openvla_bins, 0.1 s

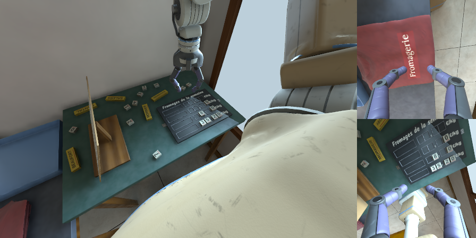R 31 -118 462, 1 59 81, 100 0 -1, 40, tips 0 -29 146, 0 28 147. L -620 490 243, 0 59 81, 41 74 -54, 44, tips 0 32 147, 0 -29 147. Base. Head -40 54. Camera 1430, 0 -59 -81

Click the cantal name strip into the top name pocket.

128 128 129 128 128 128 81 128 128 128 128 128 128 128 128 128 128 128 128 87 128 126 128 128 124 129 129 129 123 128 128
